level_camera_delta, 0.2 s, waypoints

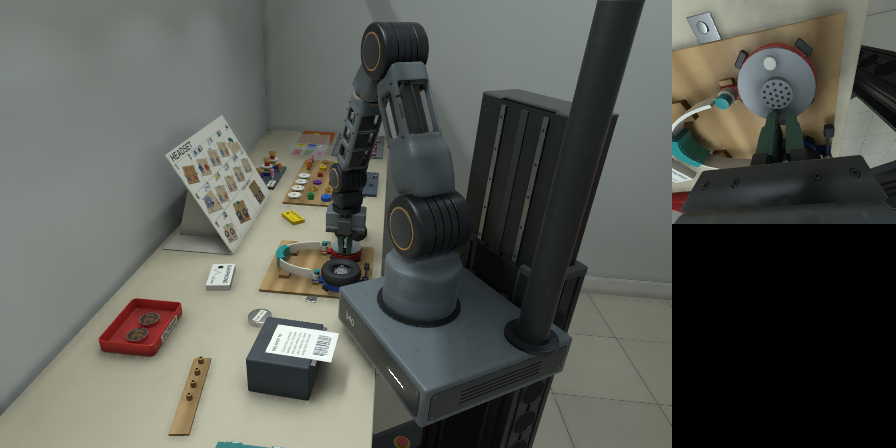R 40 576 1042, 0 100 -1, 99 0 -11, 8. Base. Camera 621, 1 44 90, 100 -3 0

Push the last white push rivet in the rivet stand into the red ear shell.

R500504500500500500492 B500500500
